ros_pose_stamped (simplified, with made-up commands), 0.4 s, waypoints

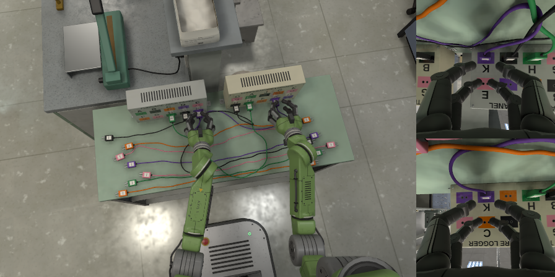R 641 -256 928, 87 -2 -49, 3 100 0, 31, tips 19 -24 146, 18 23 146, -18 14 146, -18 -14 146. L 646 63 928, 87 -7 -48, 8 100 0, 32, tips 19 24 146, 18 -24 146, -18 -14 147, -18 12 147. Base. Camera 280 91 2014, 25 -4 -97, -17 -99 0
right_pose: {position: {x: 0.6413, y: -0.2557, z: 0.9279}, orientation: {x: 0.014, y: 0.862, z: -0.006, w: 0.507}}
right_gripper: {position: 0.0311}
right_thumb: {thumb_x: 0.0189, thumb_y: -0.0238, thumb_z: 0.1462}
right_index: {index_x: 0.0184, index_y: 0.0233, index_z: 0.1458}
right_middle: {middle_x: -0.0184, middle_y: 0.0140, middle_z: 0.1457}
right_ring: {ring_x: -0.0184, ring_y: -0.0135, ring_z: 0.1461}
left_pose: {position: {x: 0.6455, y: 0.0631, z: 0.9282}, orientation: {x: 0.033, y: 0.860, z: -0.018, w: 0.508}}
left_gripper: {position: 0.0324}
left_thumb: {thumb_x: 0.0186, thumb_y: 0.0243, thumb_z: 0.1459}
left_index: {index_x: 0.0184, index_y: -0.0242, index_z: 0.1460}
left_middle: {middle_x: -0.0184, middle_y: -0.0136, middle_z: 0.1469}
left_ring: {ring_x: -0.0184, ring_y: 0.0120, ring_z: 0.1472}
base: {forward: 0.0000, left: 0.0000, turn_left: 0.000}

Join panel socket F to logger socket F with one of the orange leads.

right_pose: {position: {x: 0.5764, y: -0.2766, z: 0.9308}, orientation: {x: 0.190, y: 0.892, z: -0.084, w: 0.403}}
right_gripper: {position: 0.0361}
right_thumb: {thumb_x: 0.0189, thumb_y: -0.0258, thumb_z: 0.1472}
right_index: {index_x: 0.0184, index_y: 0.0263, index_z: 0.1468}
right_middle: {middle_x: -0.0184, middle_y: 0.0259, middle_z: 0.1466}
right_ring: {ring_x: -0.0184, ring_y: -0.0259, ring_z: 0.1470}
left_pose: {position: {x: 0.5816, y: 0.1449, z: 0.9308}, orientation: {x: -0.144, y: 0.896, z: 0.067, w: 0.416}}
left_gripper: {position: 0.0367}
left_thumb: {thumb_x: 0.0186, thumb_y: 0.0259, thumb_z: 0.1464}
left_index: {index_x: 0.0184, index_y: -0.0268, index_z: 0.1464}
left_middle: {middle_x: -0.0184, middle_y: -0.0262, middle_z: 0.1471}
left_ring: {ring_x: -0.0184, ring_y: 0.0271, ring_z: 0.1465}
base: {forward: -0.0003, left: 0.0000, turn_left: 0.000}
